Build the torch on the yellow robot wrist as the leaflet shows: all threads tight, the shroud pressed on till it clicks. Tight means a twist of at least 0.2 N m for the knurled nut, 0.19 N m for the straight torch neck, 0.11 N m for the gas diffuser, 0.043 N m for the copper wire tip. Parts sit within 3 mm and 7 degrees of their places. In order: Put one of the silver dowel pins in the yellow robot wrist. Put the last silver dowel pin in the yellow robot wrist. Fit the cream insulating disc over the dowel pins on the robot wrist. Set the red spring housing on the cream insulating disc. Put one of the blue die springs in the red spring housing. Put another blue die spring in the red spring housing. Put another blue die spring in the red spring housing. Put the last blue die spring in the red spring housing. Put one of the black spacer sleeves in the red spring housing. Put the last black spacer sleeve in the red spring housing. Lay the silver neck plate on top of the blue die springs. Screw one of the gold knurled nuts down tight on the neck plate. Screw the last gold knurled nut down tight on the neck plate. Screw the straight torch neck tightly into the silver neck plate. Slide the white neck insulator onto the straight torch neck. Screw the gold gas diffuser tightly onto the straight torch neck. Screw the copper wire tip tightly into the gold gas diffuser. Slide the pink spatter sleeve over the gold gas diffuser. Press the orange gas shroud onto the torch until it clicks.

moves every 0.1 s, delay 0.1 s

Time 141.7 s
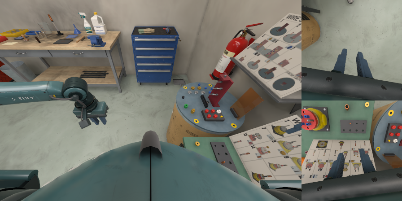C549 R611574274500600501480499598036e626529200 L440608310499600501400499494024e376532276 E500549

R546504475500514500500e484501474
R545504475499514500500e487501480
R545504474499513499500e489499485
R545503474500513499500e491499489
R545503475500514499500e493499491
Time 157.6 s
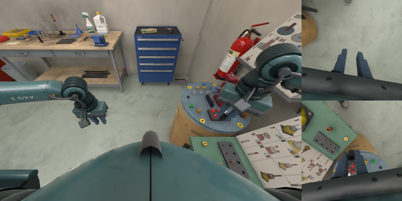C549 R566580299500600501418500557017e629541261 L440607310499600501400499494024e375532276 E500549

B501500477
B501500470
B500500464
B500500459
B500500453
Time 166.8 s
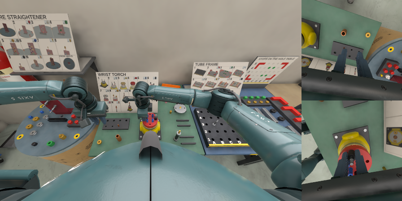C549 R490625326500600500499500600016e562566305 L440607310499600501400499494024e376532276 E500549

hold
hold
hold
hold
R500493500
R500485500
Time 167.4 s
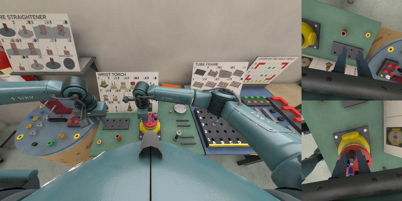C549 R490625326501600500499500600023e562566305 L440607310499600501400499494024e376532276 E500549

R500477501500501500500
R502472502500503500540
R510477506500509500540
R520486512500515500540
R527495516500518500540
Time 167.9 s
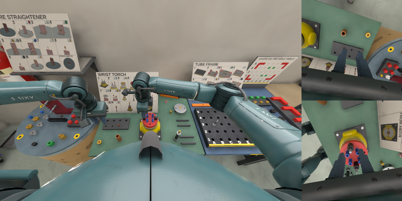C549 R492613327500600500506500600037e565561307 L440607310499600501400499494024e376532276 E500549

R531500519500520500540
R533502519500520500540
R533502519500519499540
R532502520500519499537
R532503520500519500500
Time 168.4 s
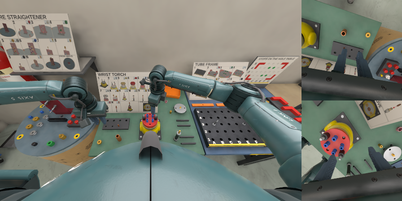C549 R509613337501600500542500591082e577560305 L440607310499600501400499494024e376532276 E500549

R531508519500519500500
R530514518501519500500
R529518517501519500500
R528519516500519500500
R527520517500518500500
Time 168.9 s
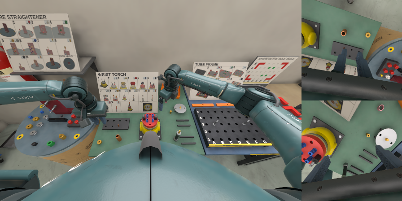C549 R526618347501600500572499569110e586562301 L440607310499600501400499494024e376532276 E500549

R528520517500519499500
R528520517500519500500
R528520517501519500500
R528520516501519500500
R527520517501519500500
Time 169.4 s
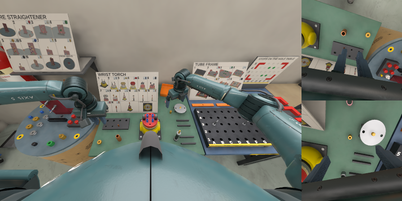C549 R542630356501600500592499539110e588565298 L440607310499600501400499494024e376532276 E500549

R527520517500519500500
R526521516500518500500
R519523512501515499500
R512524507501511499500
R506516503500506500500
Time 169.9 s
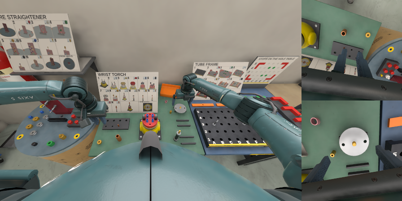C549 R555641364501600500600499505110e586569298 L440607310499600501400499494024e376532276 E500549

hold
hold
hold
R500509501
R500518501
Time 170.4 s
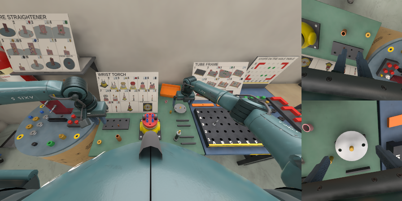C549 R557646365501600500600499500110e584570298 L440607310499600501400499494024e376532276 E500549

R499521500
R500519501
R500514500
R500508500
hold
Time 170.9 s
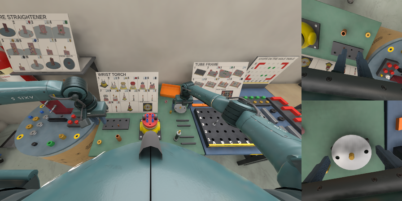C549 R557655365501600500600499500110e578573299 L440607310499600501400499494024e376532276 E500549

hold
hold
R501500500500500500460
R500500500500500500460
R500500500500500500460
R500500500500500500460
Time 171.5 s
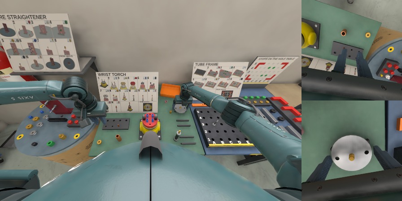C549 R557656365501600500600499500095e577573299 L440607310499600501400499494024e376532276 E500549

R500500500500500500460
R500500500500500500490
R500500500500500500490
R500500500500500500490
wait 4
R499494499
R497487498
R492480495
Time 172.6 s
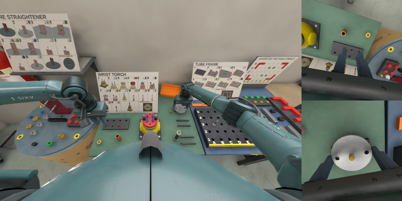C549 R557654365501600500600499500091e578573298 L440607310499600501400499494024e376532276 E500549

R485476490
R477471484e515497495
R471466480
R468465477
R467464478
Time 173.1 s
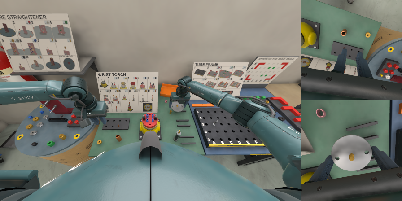C549 R545639357501600500600499500091e586571296 L440607310499600501400499494024e376532276 E500549

R467465477
R467464477
R467464478
R466466477
R464473475
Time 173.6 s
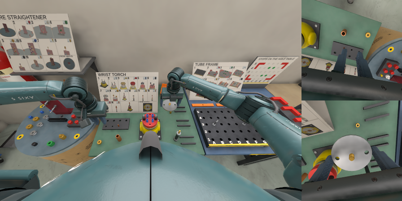C549 R527619345501600500600499500091e587567298 L440607310499600501400499494024e376532276 E500549

R461481473
R458490472
R458496472
R463500474
R469500478
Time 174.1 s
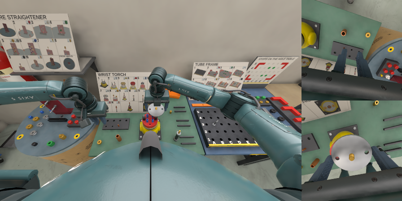C549 R505612330501600500600499500091e575567302 L440607310499600501400499494024e376532276 E500549

R482500487499500500500
hold
hold
hold
hold
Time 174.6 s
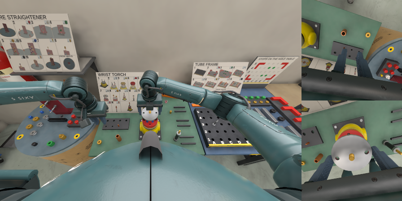C549 R499612326501600499600499500091e569569303 L440607310499600501400499494024e376532276 E500549

R499503500501500500500
R499507499502500500500
R499507499502500500500
R500504500
R500503500
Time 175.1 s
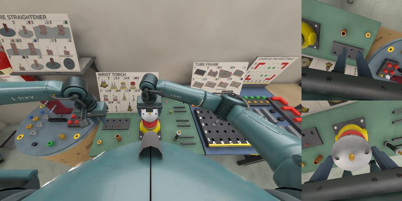C549 R498615325501600502600499500091e569570303 L440607310499600501400499494024e376532276 E500549

R500504500
R500506500
R500508500
R500508500
R500508500
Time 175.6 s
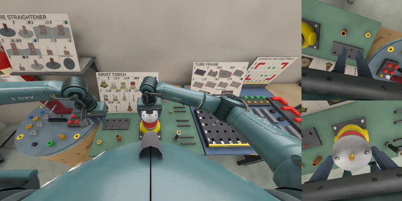C549 R498619325501600502600499500091e569571302 L440607310499600501400499494024e376532276 E500549

R500506500
hold
R500500500
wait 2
R500500500500500500513
hold
